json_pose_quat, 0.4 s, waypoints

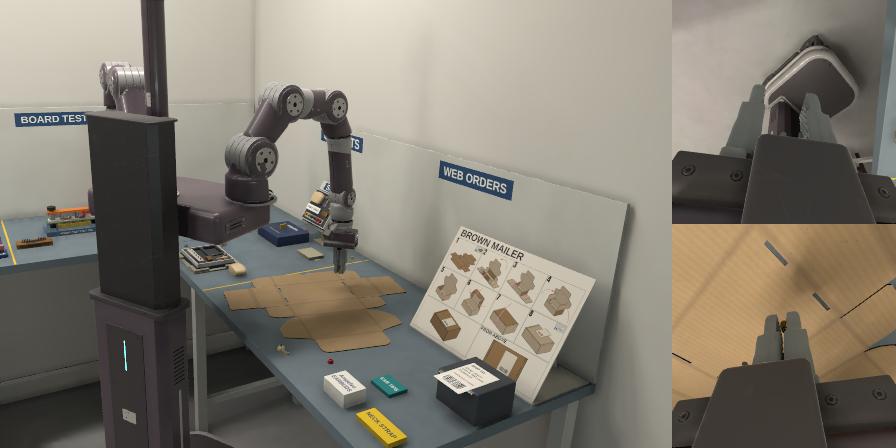R 376 -284 73, 0 -2 -100, 23 -97 1, 7. L 183 394 98, 0 -1 -100, 58 -81 0, 35. Base. Camera -1154 -1071 742, 85 45 -29, 48 -88 4
{"right": {"position": [0.376, -0.284, 0.073], "rotation": [0.007, 0.993, 0.117, -0.002], "gripper": 0.007}, "left": {"position": [0.183, 0.394, 0.098], "rotation": [0.002, 0.952, 0.306, -0.001], "gripper": 0.035}, "base": [0.000, 0.000, 0.000]}

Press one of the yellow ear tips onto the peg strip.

{"right": {"position": [0.363, -0.130, 0.078], "rotation": [0.004, 0.949, 0.316, -0.002]}, "left": {"position": [0.182, 0.396, 0.096], "rotation": [0.000, 0.952, 0.307, -0.001]}}
